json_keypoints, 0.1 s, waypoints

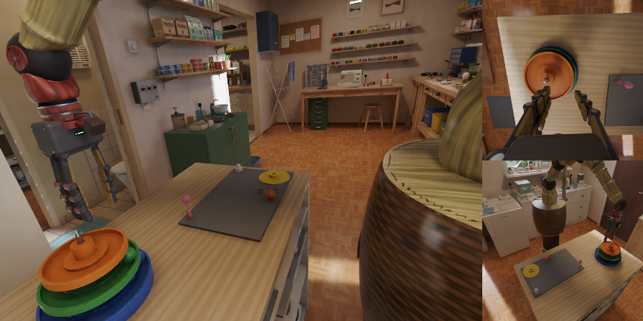R 677 249 223, 0 0 -100, 18 -98 0, 54. Base. Camera 174 428 458, 53 -76 -37, -84 -54 -10
{"arm": {"points": [676.9, 249.1, 342.9, 670.7, 285.5, 223.0, 683.8, 213.0, 222.9]}, "base": [0.0, 0.0, 0.000]}

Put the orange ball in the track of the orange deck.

{"arm": {"points": [662.2, 196.1, 340.3, 655.4, 232.6, 220.4, 668.5, 160.1, 220.3]}, "base": [0.3, -0.3, 0.000]}
